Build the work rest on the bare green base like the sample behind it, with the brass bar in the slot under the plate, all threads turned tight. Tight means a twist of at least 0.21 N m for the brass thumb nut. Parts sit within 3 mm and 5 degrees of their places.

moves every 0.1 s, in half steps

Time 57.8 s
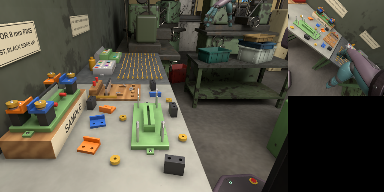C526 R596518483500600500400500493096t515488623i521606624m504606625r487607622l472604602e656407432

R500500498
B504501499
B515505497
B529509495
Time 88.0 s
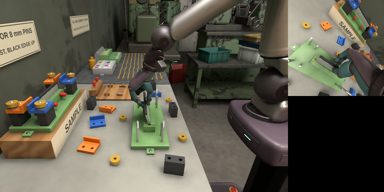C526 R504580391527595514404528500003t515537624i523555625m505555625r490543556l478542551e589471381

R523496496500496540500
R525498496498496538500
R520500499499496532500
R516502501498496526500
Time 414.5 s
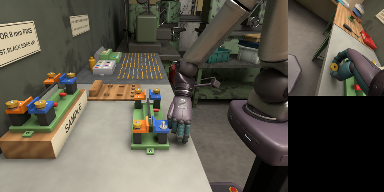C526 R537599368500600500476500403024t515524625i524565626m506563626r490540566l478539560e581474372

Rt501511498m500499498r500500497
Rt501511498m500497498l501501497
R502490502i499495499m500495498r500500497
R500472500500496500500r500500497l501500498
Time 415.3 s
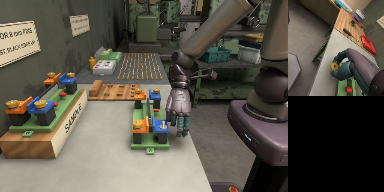C526 R534590367500600500487500401023t515527625i524565626m506565625r490540560l479540554e586472373

R437398474500424500500t501512497l500501498e479508480
R434400471500416500500t501513496i499493498m500494498r500501498l500501498
R439418474500418498500t501514496r500501498l500501498
R447442477500428498500
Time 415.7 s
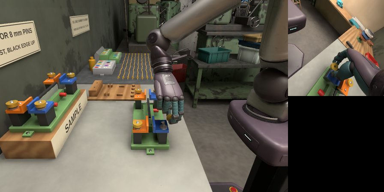C526 R523575362500600500530500405022t515528624i524565625m506565625r490541557l478541552e582474370

R462474484500446498500m500493497r500501499
R479502491500464500500r500502499
R492516497500480500500
R498514500
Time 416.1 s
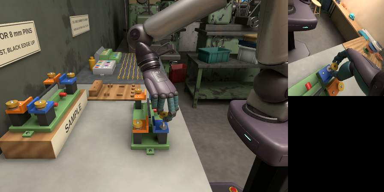C526 R518573360501600500553500415022t515528624i524565625m506564625r490543556l478542551e574477368

hold
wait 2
R502500502
hold
hold
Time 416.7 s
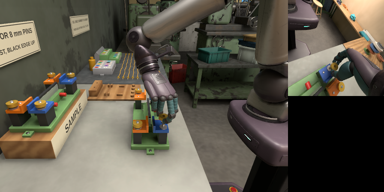C526 R518574360501600500554500416022t515528624i524565625m506564625r490543556l478542551e573478367

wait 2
R504500503
R505502505500500502500
R505504505
R503504505
R502504502
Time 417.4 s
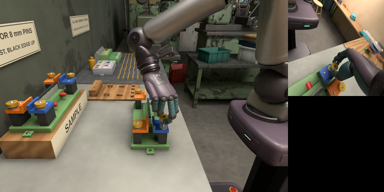C526 R518574360500600500554500416022t515528624i524565625m506564625r490543556l478542551e574477368

R502504500500496500500
R502504500500476500500
R502506502500454500500t501511497i499494498m500495498
R502506502500438500500t501509498i499495499m500496499e470518483
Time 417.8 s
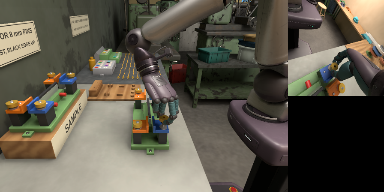C526 R518575360500600500563500422022t515528624i524565625m506565625r490543556l478542551e572478367

R502506502500434500500
R502504502500450500500
hold
R502500502500488500500
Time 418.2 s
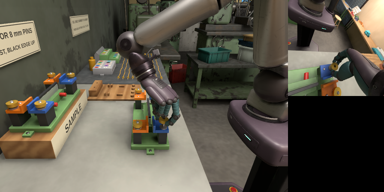C526 R518576360500600500583500444023t515527624i524565626m506565626r490543556l478542551e568480365

hold
hold
hold
R502506502
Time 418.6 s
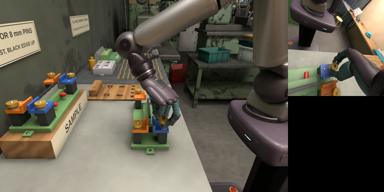C526 R518576360500600500584500445023t515527624i524565626m506565626r490543556l478542551e568481365

R502512502
R502516502
R502516502500508500500
R502510502500548500500
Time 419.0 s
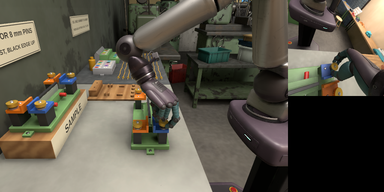C526 R518579360500600500582500443022t515528624i524565626m506565626r490543556l478542551e567481365

R504506503500592500500e530482515
R504502503500628502500t501510498m499494498
R502502502500646502500t502511497i499494498
R502500500498652502500t503512497m500493498
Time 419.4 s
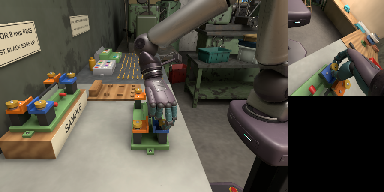C526 R518579360500600501529501404022t514527624i524564625m506565625r490543556l478542551e574477368

R502500500498656500500m500494498e608458523
R502500500498656500500
R502502500498652500500
R504500501498634502500
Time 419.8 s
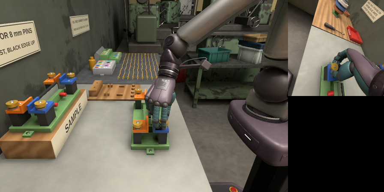C526 R518579360501600501448501415022t515527624i524564625m506564625r490543556l478542551e592471372

R504500501498612502500
R504502501500594502500
R504502501500580500500
R502500500500564502500
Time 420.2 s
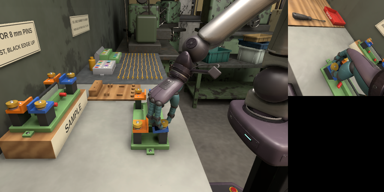C526 R518579360501600501412501452022t514528624i524564625m506565625r490543556l478542551e605469377

R502502500500550502500
R502502498500540502500
R502502498500534500500
R502502498500532500500
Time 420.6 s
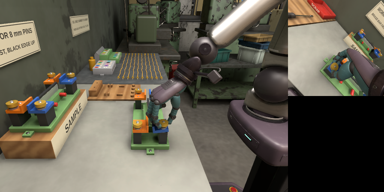C526 R518579360500600501404500473022t514528624i524564625m506565625r490543556l478542551e609468380

R502502498500532500500
R502502498500532500500
R502502498500532500500
R502502498500532500500
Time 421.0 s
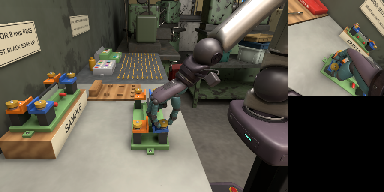C526 R518579360501600500400501490022t514528624i524564625m506565625r490543556l478542551e609468380

R502502498500536500500
R500502498500546500500t505512497
R500500500500556502500
R500500500500562502500
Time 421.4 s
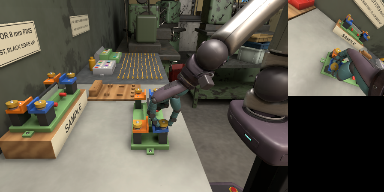C526 R518579360501600500401501516022t515528624i524565625m506565625r490543556l478542551e609468379

R500500498500566502500
R498500498500586500500
R498500498500612500500e463514405
R498500500502634500500
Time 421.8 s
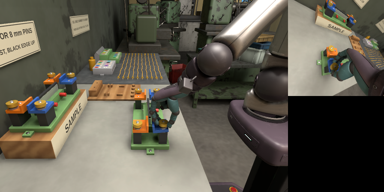C526 R518579360501600499421501561022t515527624i524564625m506564625r490543556l478542551e605469371

R498500498502646500500
R498502498502652500500
R498502498502654500500
R498502500500654500500
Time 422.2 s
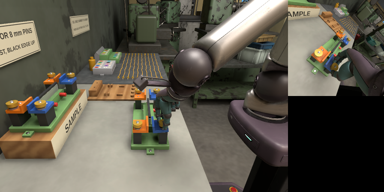C526 R518579360500600500493500600022t515527624i524564625m506564625r490543556l478542551e595475351

R500502500500654500500
R500502500500654500500
R498502500500652500500
R498500500500620500500
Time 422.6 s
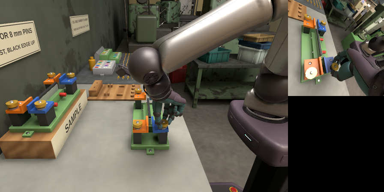C526 R518580360499600501570500572022t515528624i524564625m506565625r490543556l478542551e580485339

R498500502498574498500
hold
hold
hold
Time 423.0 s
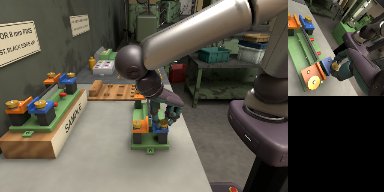C526 R518580360501600500584499555022t515528624i524565625m506565625r490543556l478542551e574488338

R500500502500502502500
hold
hold
Rt502507498i499496499m500495498
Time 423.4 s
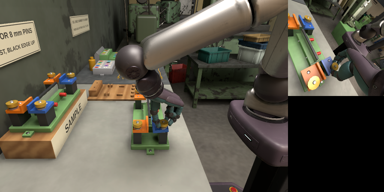C526 R518579360500600500584500554022t515528624i524565625m506565625r490543556l478542551e575488338

R500496502500492500500t500502500i500499500m500499500
R498492502500452500500t500498500i500502500m500502500
R498490502500406500500t500496500i500504500m500504500
R500490502500372502500
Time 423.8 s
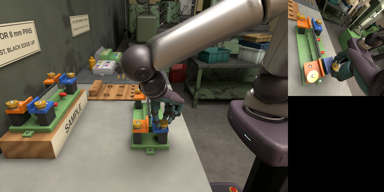C526 R518579360500600500564500576027t515526624i524568625m506568626r490543556l478542551e578486339

R502490500500356500500t500498500
R502494498500348500500t500499500i500502500m500502500r500499502l500499501
R500496498500346500500r500498506l501498505
R503498496500346500500r500498504l500499504
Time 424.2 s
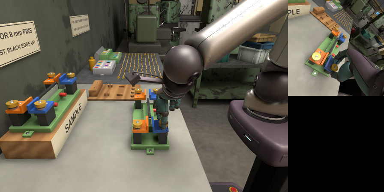C526 R518578360500600500487500599031t515524624i524570625m506571626r490542559l478540554e593477348

R503498496500346500500m501500500r500497504l500499503
R505500497502344500500r500498503l500500502
R505500497500348502500
R507500495500370502500r500500502
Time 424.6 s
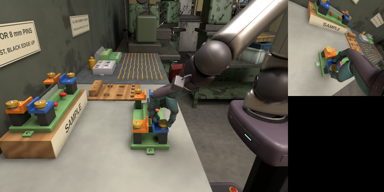C526 R518578360501600500417501556031t515523624i523569625m507570626r490539563l478540556e604469368

R507500497500398502500l500500502
R504500499500418502500r500501501
R504500501500428500500r500501501
R502498502500438500500r500501501l501500501
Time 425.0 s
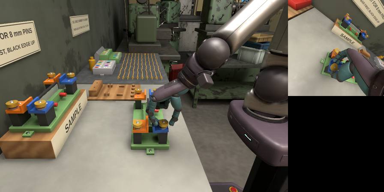C526 R519578359501600500401501511032t515524624i524570625m507570626r490540564l478540558e609468379

R502498502500448502500r500500502l501499501
R499498504500458502500
R499498504500462502500
R499498504500466502500
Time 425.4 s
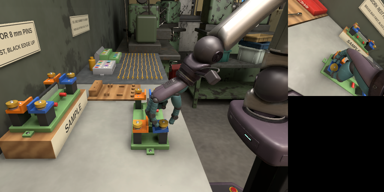C526 R518578360501600500401501487032t515524624i524570625m507570625r490540566l479539559e610468381

R502498502500466502500
R502498502500466500500
R502498502500466500500
R500498500500466500500
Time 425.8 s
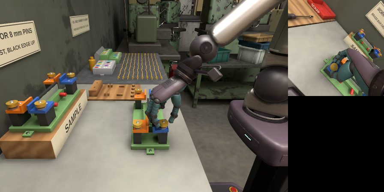C526 R519578360501600500405501469032t515524624i524570625m507570625r490540566l479539559e610468380

R500498500500460502500
R500498500500448502500
R500498500500436502500
R500498500498428502500
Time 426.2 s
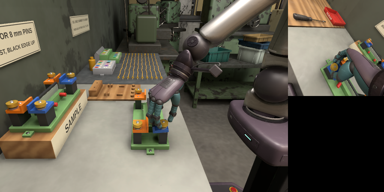C526 R519578360501600501417501444032t515524624i524570625m507570625r490540566l479539559e607469377

R498496500498416502500
R500498502498392502500e405520434
R500498502500370502500
R499500504498356500500
